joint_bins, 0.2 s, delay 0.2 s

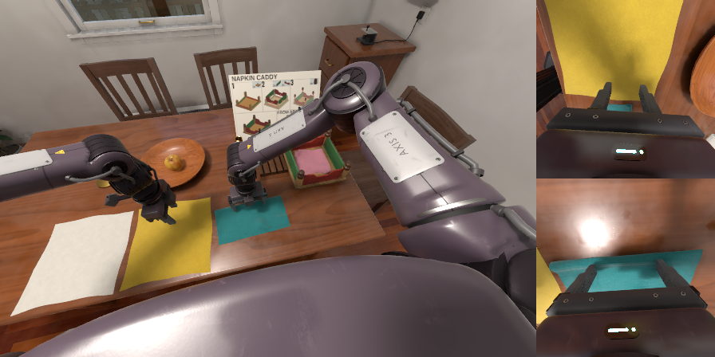R joints 96 2 -130 88 -50 7 -7, 442 -4 23, -1 1 -100, 6 -100 -1, 108. L joints 107 54 -125 114 -66 0 57, 420 249 111, 0 -1 -100, 100 0 0, 50. Torso joints 718. Base. Head -12 56. Camera 126 -12 667, 54 -12 -83, -21 -98 0

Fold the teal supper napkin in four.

128 128 128 128 128 128 128 251 128 128 128 128 128 128 128 115 128 128 128 128 128 128
